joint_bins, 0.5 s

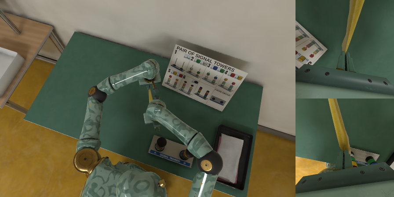R joints 130 -11 -106 79 149 -93 65, 429 119 1005, 1 -1 -100, 71 -71 2, 2. L joints 96 39 -66 82 138 -142 -38, 575 261 1001, 0 0 -100, -71 71 0, 2. Torso joints 250. Base. Camera 208 8 2005, 28 21 -94, 58 -81 0

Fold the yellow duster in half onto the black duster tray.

128 127 128 127 128 128 128 10 128 129 128 129 128 128 128 7 128 158 68 93
